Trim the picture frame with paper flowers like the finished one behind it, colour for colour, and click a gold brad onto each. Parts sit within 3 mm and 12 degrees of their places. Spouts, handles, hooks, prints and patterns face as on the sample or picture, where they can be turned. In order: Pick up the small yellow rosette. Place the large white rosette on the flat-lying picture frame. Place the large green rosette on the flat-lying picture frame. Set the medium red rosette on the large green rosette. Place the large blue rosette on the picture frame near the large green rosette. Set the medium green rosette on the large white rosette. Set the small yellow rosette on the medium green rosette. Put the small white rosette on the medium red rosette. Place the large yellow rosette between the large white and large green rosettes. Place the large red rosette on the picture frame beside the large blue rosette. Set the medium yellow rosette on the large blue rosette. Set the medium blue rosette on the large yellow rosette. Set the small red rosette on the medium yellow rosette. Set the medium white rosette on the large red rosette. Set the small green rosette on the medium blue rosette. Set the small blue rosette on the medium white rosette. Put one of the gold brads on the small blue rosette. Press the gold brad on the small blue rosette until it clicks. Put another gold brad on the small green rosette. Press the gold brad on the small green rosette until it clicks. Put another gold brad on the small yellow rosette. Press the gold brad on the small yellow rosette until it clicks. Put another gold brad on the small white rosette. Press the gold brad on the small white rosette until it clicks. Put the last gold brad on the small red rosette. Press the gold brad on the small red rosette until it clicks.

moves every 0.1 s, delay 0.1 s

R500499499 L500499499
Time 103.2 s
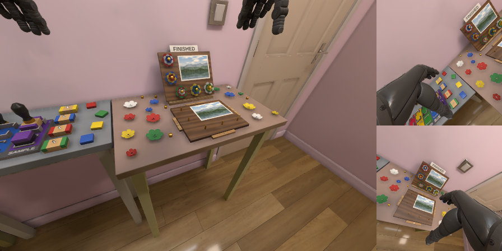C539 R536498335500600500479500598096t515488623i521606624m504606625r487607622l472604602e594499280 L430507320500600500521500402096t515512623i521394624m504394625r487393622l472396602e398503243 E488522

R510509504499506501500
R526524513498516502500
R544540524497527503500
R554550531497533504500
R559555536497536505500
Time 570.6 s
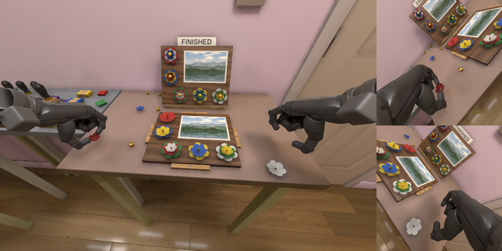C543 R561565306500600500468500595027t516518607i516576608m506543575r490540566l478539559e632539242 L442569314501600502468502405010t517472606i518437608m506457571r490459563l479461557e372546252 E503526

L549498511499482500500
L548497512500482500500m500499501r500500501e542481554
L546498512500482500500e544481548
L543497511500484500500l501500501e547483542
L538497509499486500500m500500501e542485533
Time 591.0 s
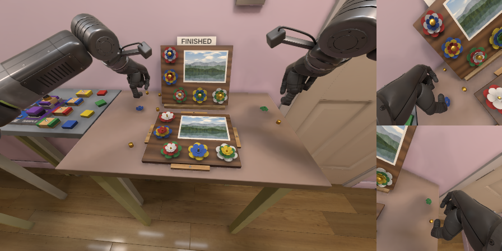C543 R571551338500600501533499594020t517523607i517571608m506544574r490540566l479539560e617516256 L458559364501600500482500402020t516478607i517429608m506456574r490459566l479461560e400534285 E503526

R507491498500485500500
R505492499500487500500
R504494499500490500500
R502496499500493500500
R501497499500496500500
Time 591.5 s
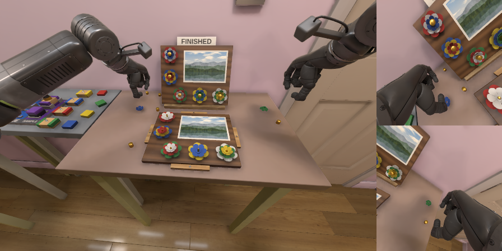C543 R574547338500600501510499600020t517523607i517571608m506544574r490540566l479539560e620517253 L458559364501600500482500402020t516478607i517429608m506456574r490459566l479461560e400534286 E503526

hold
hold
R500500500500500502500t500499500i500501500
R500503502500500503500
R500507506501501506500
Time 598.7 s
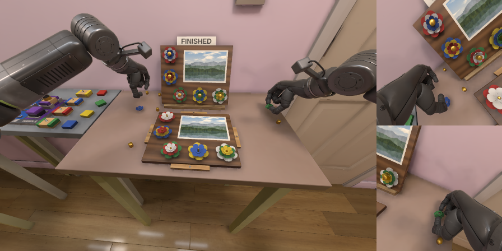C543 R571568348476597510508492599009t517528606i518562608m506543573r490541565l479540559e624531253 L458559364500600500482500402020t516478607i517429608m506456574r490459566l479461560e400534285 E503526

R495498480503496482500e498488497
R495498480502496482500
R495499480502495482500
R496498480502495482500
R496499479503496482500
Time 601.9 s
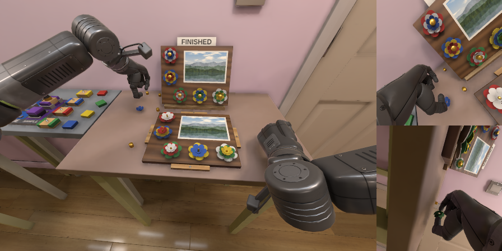C543 R567570313584538538460497592009t517528606i518562608m506543573r490541565l479540559e604513268 L458560364501600500482500402020t516478607i517429608m506456574r490459566l479461560e400534286 E503526

R499502503501498492500
R500501502500499495500
R500501501
R500502499501500499500
R499503498
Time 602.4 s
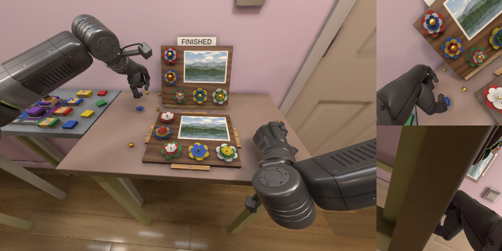C543 R567570314587529540458500591009t517528606i518562608m506543573r490541565l479540559e601513271 L458560364501600500482500402020t516478607i517429608m506456574r490459566l479461560e400534286 E503526

R498502498500500500500
R498500499i500499500
R499499499i500499500
R499499498t500499500i500501500
R499499498t500498500
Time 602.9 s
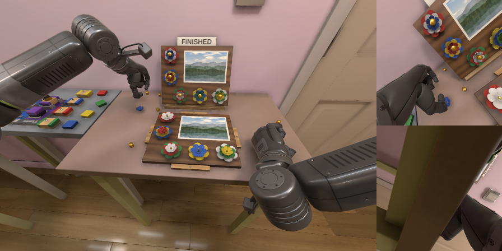C543 R566571314587528540458500591009t517528606i518562608m506543573r490541565l479540559e600513272 L458560364501600500482500402020t516478607i517429608m506456574r490459566l479461560e400534285 E503526

Rt500499500
R499499499t500499500i500501500
Rt500498500i500502500
R499499498
Rt500499500i500503499
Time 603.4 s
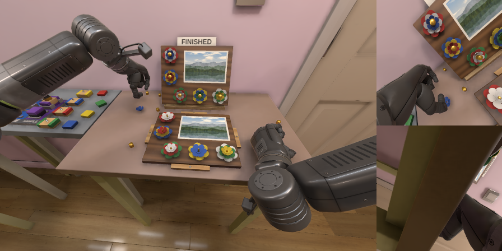C543 R566571314587528540458500591013t517526606i518564608m506544573r490541565l479540559e599513272 L458560364501600500482500402020t516478607i517429608m506456574r490459566l479461560e400534286 E503526

Rt500502500r500500501
Rm500500501
hold
hold
Rr500499501
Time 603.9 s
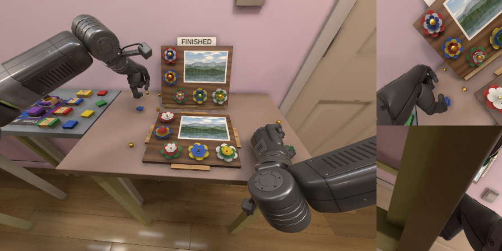C543 R566571314587528540458500591013t517527606i518567608m506544574r490541565l479540559e599513272 L458560364501600500482500402020t516478607i517429608m506456574r490459566l479461560e400534286 E503526

hold
hold
hold
hold
hold
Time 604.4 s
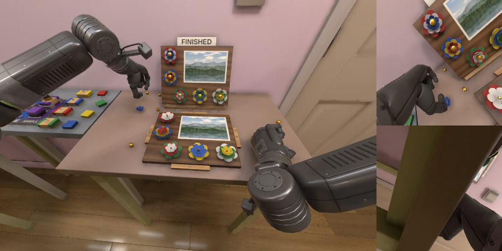C543 R566571314587528540458500591013t517527606i518567608m506544574r490540566l479540559e599513272 L458560364501600500482500402020t516478607i517429608m506456574r490459566l479461560e400534286 E503526

R499499499
R498499498
R497500498
R498500498
R498500498
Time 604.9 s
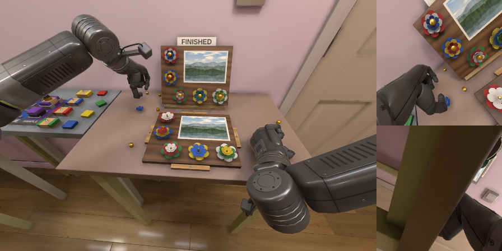C543 R565572313587528540458500591013t517527606i518567608m506544574r490540566l479540559e598513273 L458560364501600500482500402020t516478607i517429608m506456574r490459566l479461560e400534286 E503526

R498500498t500498500i500501500
R498500498
hold
R499499499
Rt499497500i499503500
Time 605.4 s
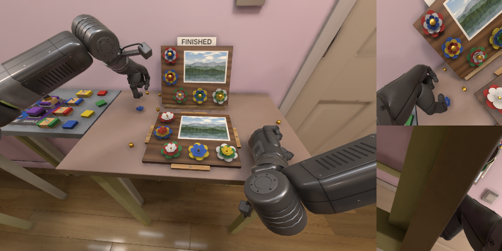C543 R564572313587528540458500591015t517525606i518568608m506544574r490540566l479540559e597514274 L458560364501600500482500402020t516478607i517429608m506456574r490459566l479461560e400534286 E503526

Rt499496500i499504500
hold
hold
hold
hold
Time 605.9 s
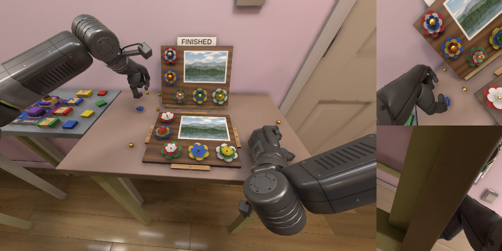C543 R564572313587528540458500591021t516522606i517572608m506544574r490540566l479540559e597514274 L458560364501600500482500402020t516478607i517429608m506456574r490459566l479461560e400534286 E503526

hold
hold
R499498498
R497496497e494493500
R495494496e490490500
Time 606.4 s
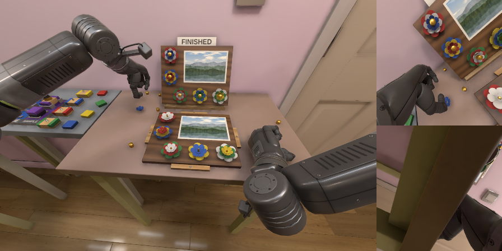C543 R563572313587528540458500591021t516522606i517572608m506544574r490540566l479540559e596512274 L458560364501600500482500402020t516478607i517429608m506456574r490459566l479461560e400534286 E503526

R493492496e489489500
R492489495e489486498
R492486496e488481495
R494484496t500499500i500502500e489478491
R497488498500500501500e494484492
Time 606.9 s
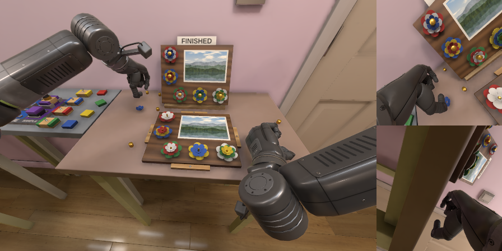C543 R560567311587528540458500591021t516522606i517572608m506544574r490540566l479540559e590503272 L458559364501600500482500402020t516478607i517429608m506456574r490459566l479461560e400534285 E503526

R499494498500501503500
R500497500499502506500
R501496502498503508500
R502494502498504512500
R501493502498505514500
